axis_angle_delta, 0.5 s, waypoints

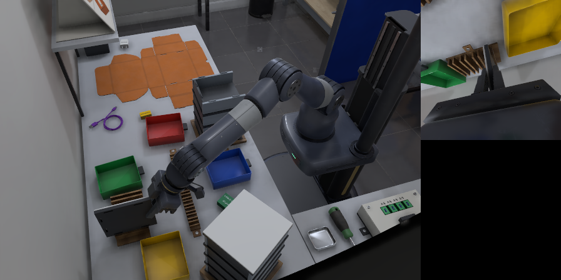R 737 284 99, 57 2 -82, -4 100 0, 13. Base. Camera 686 800 969, -16 -64 -76, -97 25 -1

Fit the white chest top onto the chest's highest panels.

position: -11.0 -9.3 12.1; rotation: -1.00 -0.08 0.03 31.8; gripper: 0.0
base: 0.0 0.0 0.0
